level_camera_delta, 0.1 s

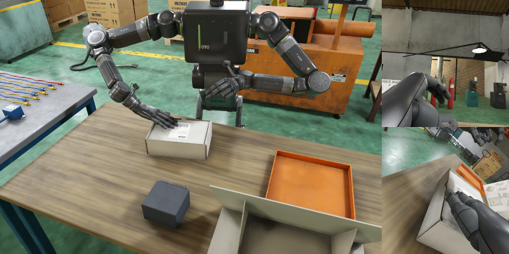R -180 731 1014, 18 98 -7, 94 -19 -27, 30, tips 56 104 74, 26 143 97, 3 155 100, -17 145 98, -40 123 85. L 53 548 968, -82 35 -44, -8 70 71, 37, tips 15 -21 124, 24 -72 125, 6 -73 125, -10 -40 66, -22 -39 60. Base. Camera 778, -2 59 81, 100 4 0

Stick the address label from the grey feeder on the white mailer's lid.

R500508503503498505496t500500500i500500500m507494508r499500497l500500500 L500500499500500500501t500500500i500500500r500500500l500500500 B500500500
